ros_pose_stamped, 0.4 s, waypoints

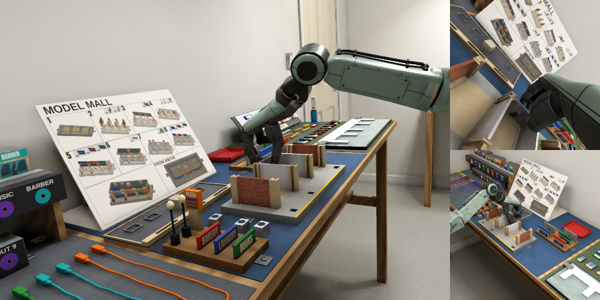R 626 -132 69, -3 -25 -97, 95 -31 5, 13, tips 19 40 149, 31 72 150, 8 73 150, -13 49 75. Base. Camera 523 670 281, 24 -95 -21, -97 -23 -10
pose: {position: {x: 0.6263, y: -0.1321, z: 0.0692}, orientation: {x: 0.805, y: 0.579, z: -0.089, w: 0.094}}
gripper: {position: 0.0134}
thumb: {thumb_x: 0.0194, thumb_y: 0.0399, thumb_z: 0.1490}
index: {index_x: 0.0313, index_y: 0.0724, index_z: 0.1498}
middle: {middle_x: 0.0082, middle_y: 0.0725, middle_z: 0.1503}
ring: {ring_x: -0.0134, ring_y: 0.0488, ring_z: 0.0749}
base: {forward: 0.0000, left: 0.0000, turn_left: 0.000}

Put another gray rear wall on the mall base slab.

pose: {position: {x: 0.6286, y: -0.1418, z: 0.1092}, orientation: {x: 0.806, y: 0.577, z: -0.087, w: 0.098}}
gripper: {position: 0.0139}
thumb: {thumb_x: 0.0195, thumb_y: 0.0392, thumb_z: 0.1490}
index: {index_x: 0.0313, index_y: 0.0730, index_z: 0.1498}
middle: {middle_x: 0.0081, middle_y: 0.0720, middle_z: 0.1502}
ring: {ring_x: -0.0133, ring_y: 0.0482, ring_z: 0.0794}
base: {forward: -0.0005, left: 0.0000, turn_left: 0.000}
